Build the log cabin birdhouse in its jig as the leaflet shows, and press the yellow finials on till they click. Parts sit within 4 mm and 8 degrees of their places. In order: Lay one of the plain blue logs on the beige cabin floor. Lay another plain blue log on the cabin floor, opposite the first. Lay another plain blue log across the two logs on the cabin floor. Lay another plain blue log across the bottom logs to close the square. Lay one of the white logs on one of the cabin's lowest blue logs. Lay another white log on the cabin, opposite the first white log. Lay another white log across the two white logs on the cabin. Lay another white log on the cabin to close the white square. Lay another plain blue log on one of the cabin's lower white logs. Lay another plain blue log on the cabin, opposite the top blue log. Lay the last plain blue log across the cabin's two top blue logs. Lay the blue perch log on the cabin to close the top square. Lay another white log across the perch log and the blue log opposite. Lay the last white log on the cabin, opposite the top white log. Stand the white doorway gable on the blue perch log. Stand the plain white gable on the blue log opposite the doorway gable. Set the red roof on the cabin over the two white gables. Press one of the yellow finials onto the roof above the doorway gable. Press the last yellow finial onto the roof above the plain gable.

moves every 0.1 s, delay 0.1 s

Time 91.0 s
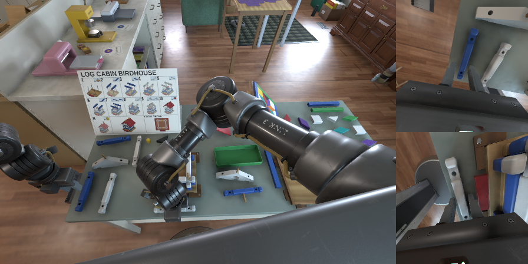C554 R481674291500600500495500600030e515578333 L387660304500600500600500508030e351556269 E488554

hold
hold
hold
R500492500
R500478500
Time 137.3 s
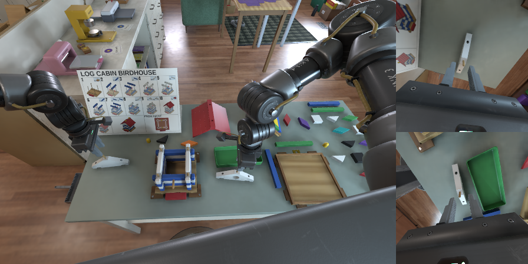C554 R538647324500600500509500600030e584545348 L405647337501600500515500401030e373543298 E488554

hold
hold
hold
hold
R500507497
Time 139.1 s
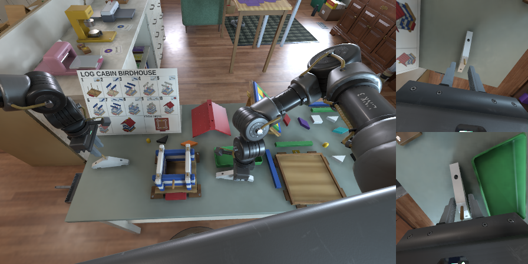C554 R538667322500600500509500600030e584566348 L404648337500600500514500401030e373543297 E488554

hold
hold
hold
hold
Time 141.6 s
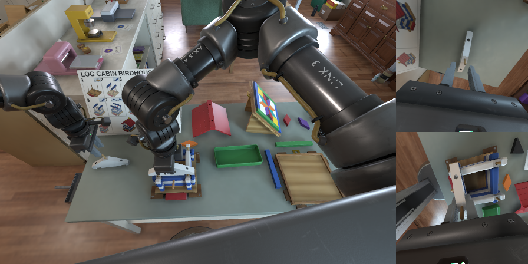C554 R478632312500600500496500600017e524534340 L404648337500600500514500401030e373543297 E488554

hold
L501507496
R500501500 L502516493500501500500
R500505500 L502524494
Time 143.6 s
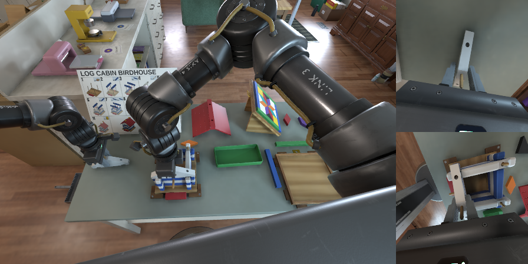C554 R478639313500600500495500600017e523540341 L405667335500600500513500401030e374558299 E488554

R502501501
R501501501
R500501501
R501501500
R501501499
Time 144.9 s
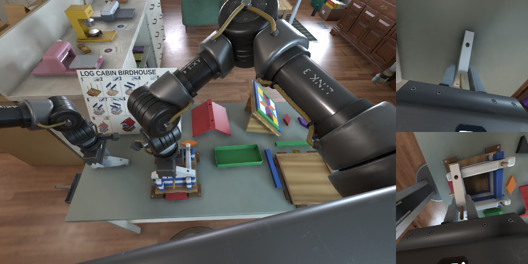C554 R478639313500600500495500600017e524540341 L405667335500600500513500401030e374558299 E488554

hold
R500503499
R501504499
hold
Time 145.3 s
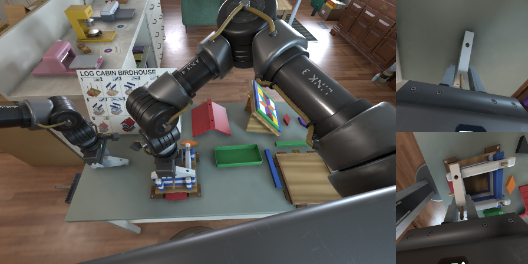C554 R478639313500600501495499600017e523540341 L405667335500600500513500401030e374558299 E488554

R501505500
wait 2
R501503501
R501501501
R500501501
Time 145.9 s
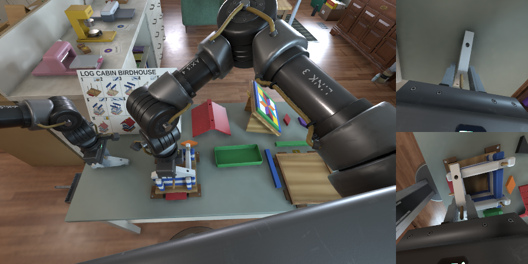C554 R478639313500600500495500600017e523540341 L405667335500600500513500401030e374558299 E488554

R499501500
R499501499
R500501498
R501501498
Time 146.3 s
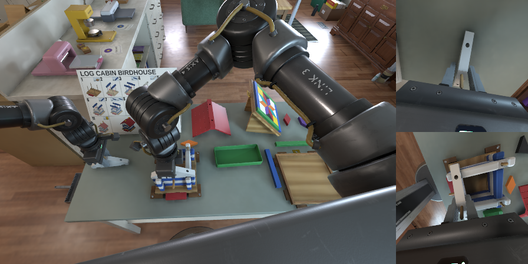C554 R478639312500600500495500600017e523540341 L405666335500600500513500401030e374558299 E488554

R503501499
R503501500
R503501502
R502501503
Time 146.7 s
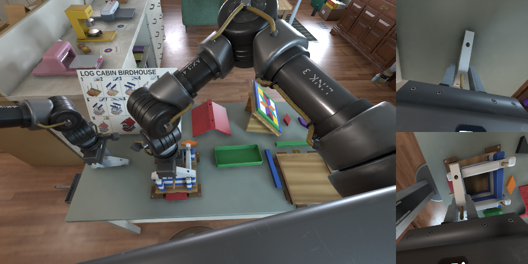C554 R479639312500600500495500600017e523540341 L405667335500600500513500401030e374558299 E488554

R501501503
R500502503
R499502502 L501500501
R499503500
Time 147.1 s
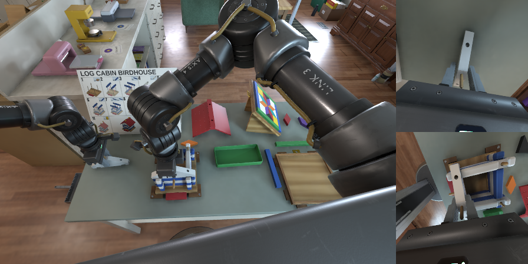C554 R478639313500600500495500600017e523540341 L405666335500600500513500401030e374558299 E488554

hold
R500504499 L499500500
R501505499
hold
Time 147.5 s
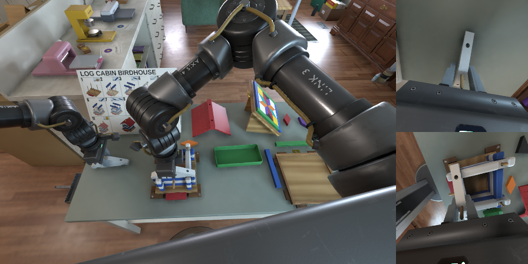C554 R478639313500600501495499600017e523540341 L405666335500600500513500401030e374558299 E488554

R501505500
hold
hold
R501503501
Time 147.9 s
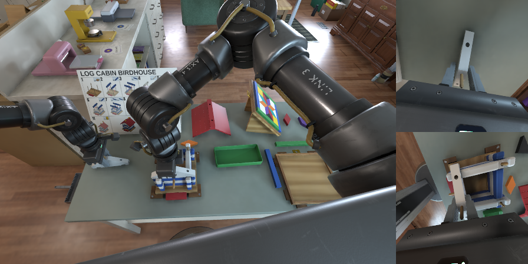C554 R478639313500600501495499600017e523540341 L405666335500600500513500401030e374558299 E488554

R500501502
R499501501
hold
R499501499
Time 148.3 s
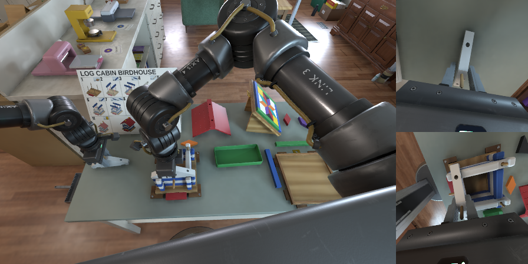C554 R478639313500600500495500600017e523540341 L405666335500600500513500401030e374558299 E488554

R500501498
R501501498
R503501499
R504500500
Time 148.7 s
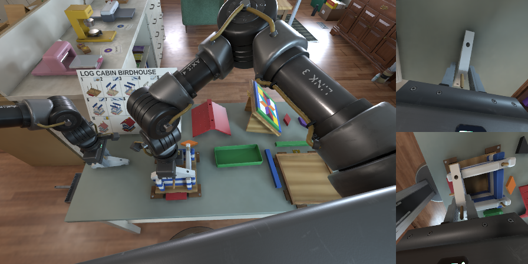C554 R478639312499600501495499600017e523540341 L405666335500600500513500401030e374558299 E488554

R504500502
R502500503
R501500504
R500501502
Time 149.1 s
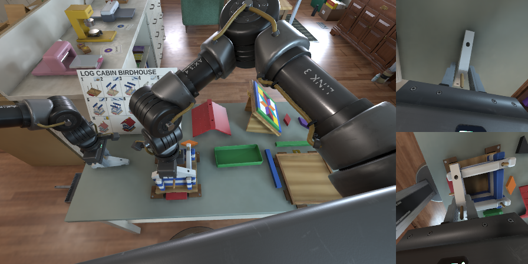C554 R479639313499600500495500600017e525540342 L405666335500600500513500401030e374558299 E488554

R499501501 L501500500
R499502499
R499502498
R500503498
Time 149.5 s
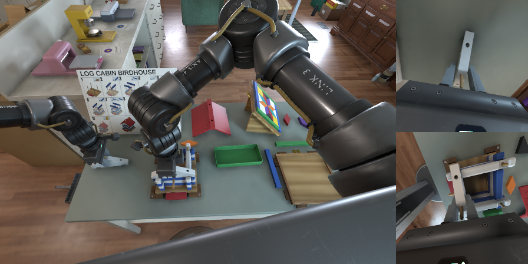C554 R478639313499600500495500600017e524540341 L405666335500600500513500401030e374558299 E488554

R501503498
R501503499
R501503500
hold
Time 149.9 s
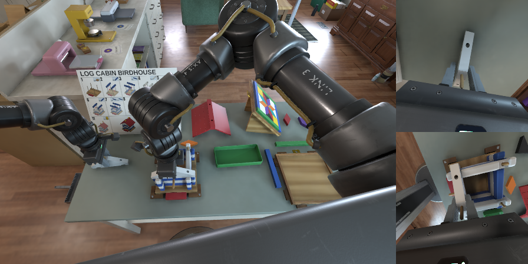C554 R478639313499600501495499600017e523541341 L405666335500600500513500401030e374558299 E488554

hold
hold
R500502500500500499513 L500500500500500500479
hold
hold
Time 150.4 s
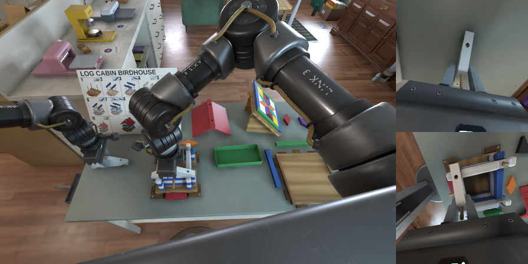C554 R478640313499600500495500600024e524541341 L405666335500600500513500401030e374558299 E488554

hold
hold
hold
R500492500 L500500500
R500477500e501478497
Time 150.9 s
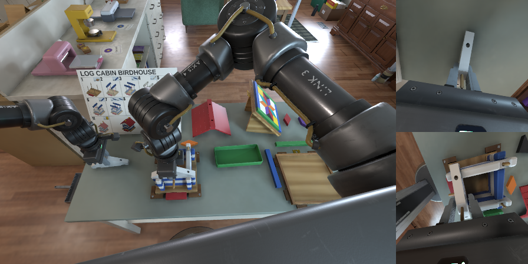C554 R478640313500600500495500600030e523541341 L405666335500600500513500401017e374558299 E488554

R501461502500501500504
R503450505500503500500
R507457514499508500500
R513474526499514500500
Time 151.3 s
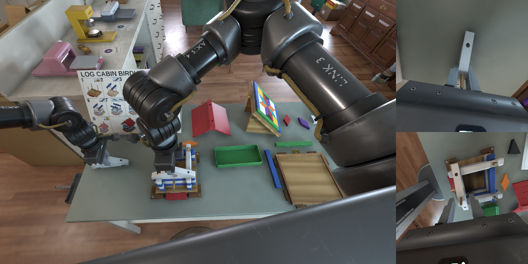C554 R479627313500600500497500600034e526530340 L405667335500600500513500401017e374559299 E488554

R517494535500518499500
R518505539500520499500
R518510539500521500500 L500492500
R518511538500521500500 L500478500
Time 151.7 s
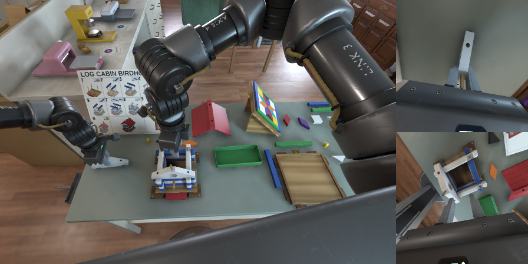C554 R483621324500600500516500599034e537527343 L405667335500600500513500401017e374559299 E488554

R518512537500520500500 L506463500
R518513538501520500500 L515454500
R518513538501520500500 L526455500
R519513538500520500500 L537460502499501501500
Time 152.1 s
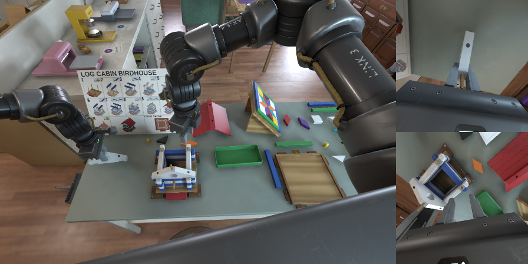C554 R491626341500600500546500589034e547532347 L408655335500600501513501401017e373551298 E488554

R518513537500520500500 L544465502499502501500
R518513538501520500500 L547466502
R518512538501520500500 L546467501500502500500
R517512537501520500500 L546468501
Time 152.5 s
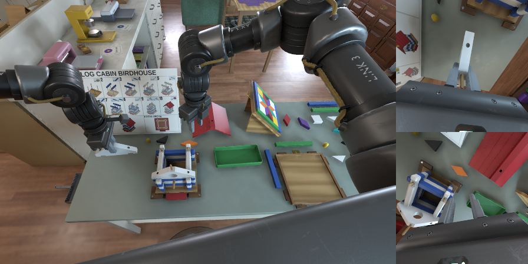C554 R498631354500600499567500574034e553537349 L421641336499600500511500401017e381541304 E488554

R517513537500520500500e507510502 L548472501500502499500e535480516
R517513538500520500500 L551479502
R518513538501520500500 L555487502499502500500
R518512537501520500500 L556495502499502500500
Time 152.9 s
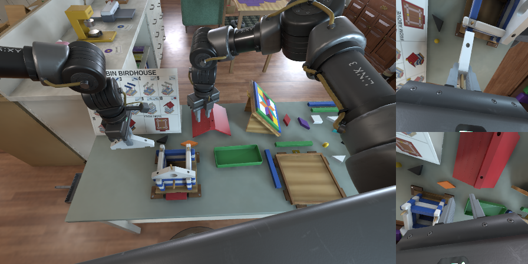C554 R505637372500600499587500550034e556542350 L443628337500600501509501400017e395534311 E488554

R518512538501520500500 L557500502500502500500
R517513537501520500500 L555502502501502500500
R515511534501519500500 L549506501
R513509529500516500500 L539513501500501499500
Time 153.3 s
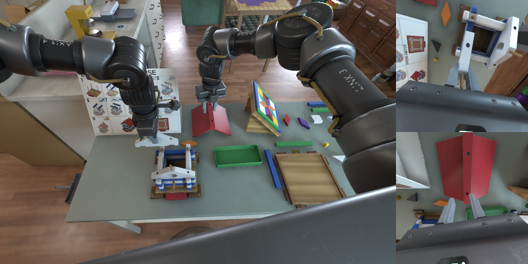C554 R512642387500600500597500524034e555548350 L465627338499600500506500400017e414534318 E488554

R509506521500511500500 L525514501500501499500
R504504510 L511508500
hold
R499499499501500500500
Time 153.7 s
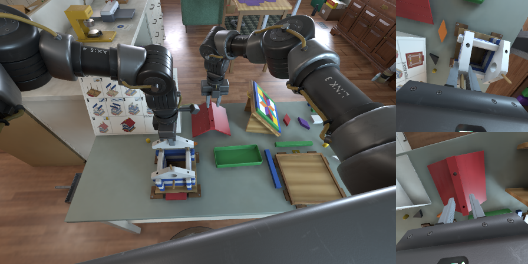C554 R516645396500600499600500507034e550553350 L477632338500600500505500400017e424538320 E488554

hold
hold
R497508500 L500505501
R495517500 L500510501
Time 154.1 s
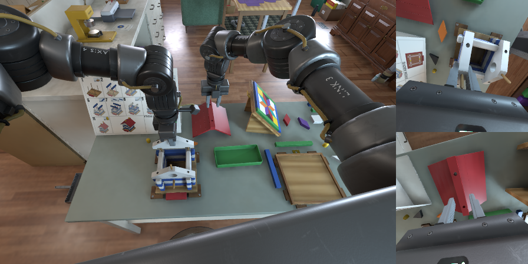C554 R516645396500600500600500507034e551553350 L477632338500600500505500400017e424538321 E488554

R495525499 L500513500
R498526500 L500513500
R500525500 L501515499
R500520500 L500515499
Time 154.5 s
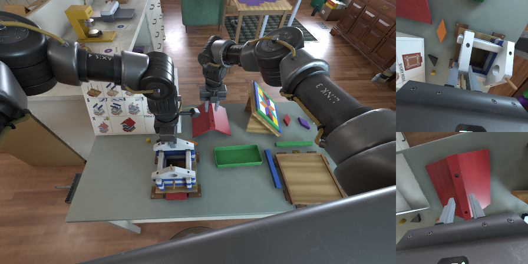C554 R515653396500600500600500507034e548559349 L477636339500600500505500400017e425541321 E488554

R500512500 L500510499
R500504500
hold
hold
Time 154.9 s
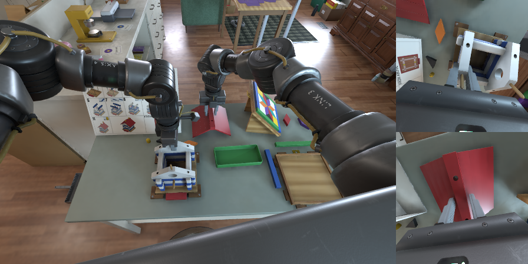C554 R515659396500600500600500507034e546563349 L477640338500600500505500400017e425544321 E488554

hold
R500500500500501500478 L500502500500500500513
hold
hold
hold
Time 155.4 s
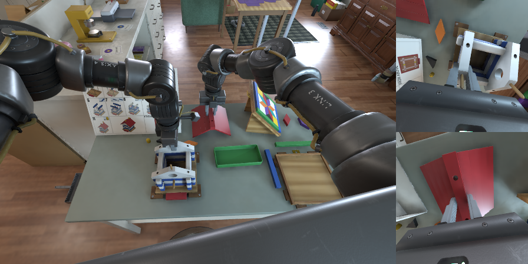C554 R515659396500600500600500507022e546563349 L477640339500600500505500400020e425544322 E488554

hold
L500499500
L500491500
L500477500
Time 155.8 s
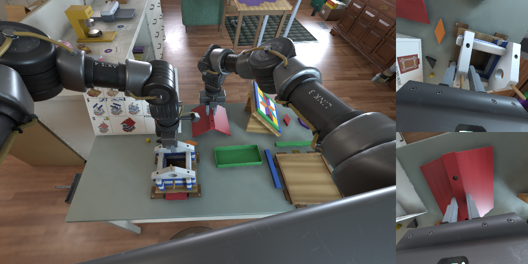C554 R515658396500600500600500506021e546563349 L477641338500600500505500400030e425545321 E488554

R500492500 L498463500
R500477500 L495453498
R498461498 L483459493e481467491
R496449492 L466477485e466478489
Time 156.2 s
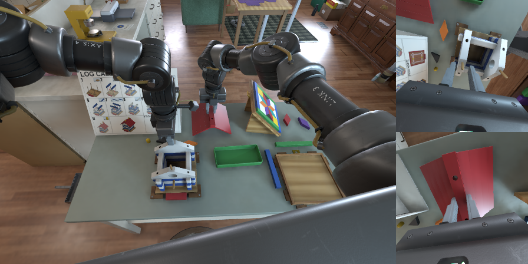C554 R515653396500600500600500506021e547560349 L476625338500600501505501400030e423535319 E488554

R492445486 L452495480
R489444482 L446503478
R487447478e509457497 L446505479
R488447477e506456495 L447505479
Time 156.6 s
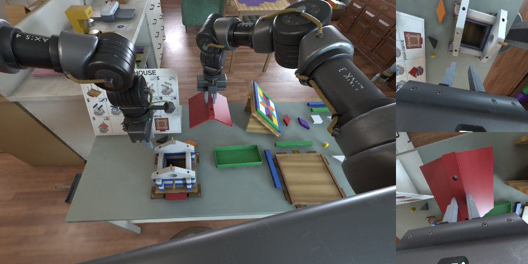C554 R512632390499600501600500506021e554546350 L457623330500600501505501400030e406530315 E488554

R489448477e502454492 L449504479
R488447476e500453489 L448504478
R486452472e497453486 L448505478
R482458467e497462487 L448505479
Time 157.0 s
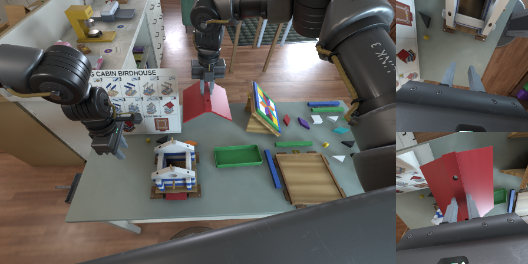C554 R507611381499600500600501506021e555527347 L436625322500600500505500400030e386531305 E488554

R479466461e495469488 L448505480
R476475455e492472488 L449505480
R475486451499501500500e489479489 L453505481
R473496449 L460504483
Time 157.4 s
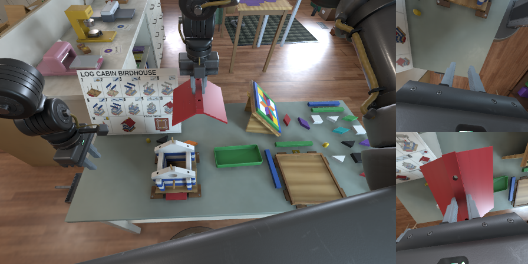C554 R498599365500600500600500506021e554514342 L416627314500600500505500400030e368533290 E488554

R473506450 L472503488
R474513452500500500500
R475519452
R475520453
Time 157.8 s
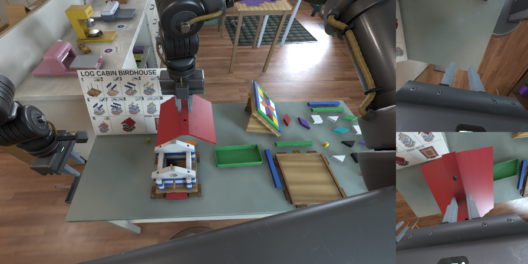C554 R488602345500600501600500505021e548512340 L407628310501600500505500400030e360535280 E488554

R476521455
R477525457
R483529469 L499500499
R491532484e481521502
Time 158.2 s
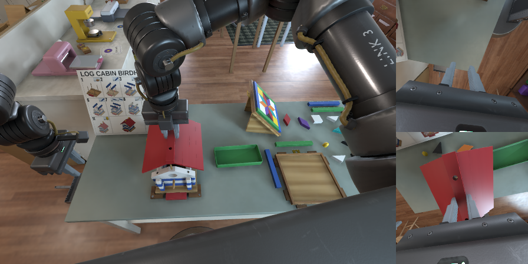C554 R479612328500600500600500505021e536518340 L407628310500600500505500400030e360535280 E488554

R499526496499501500500e491516503
R502514500
hold
hold
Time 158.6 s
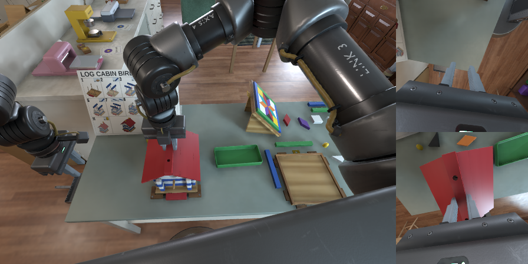C554 R478621325500600499600500504021e531525340 L407628309500600500505500400030e359535280 E488554

hold
hold
hold
R500504500
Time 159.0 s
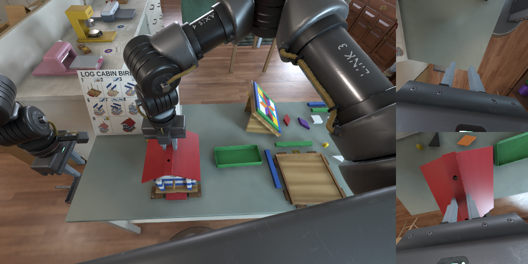C554 R478621325500600500600500504021e531525341 L407628310500600500505500400030e360535280 E488554

R500509499
R500515499
R500518500
R500520500
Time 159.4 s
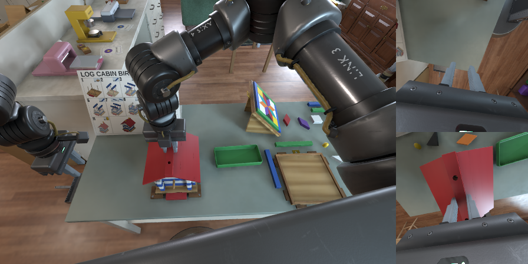C554 R478624325500600500600500504021e530527341 L407628310500600500505500400030e360535280 E488554

R501519500
R501511500
R500504500
R500501500
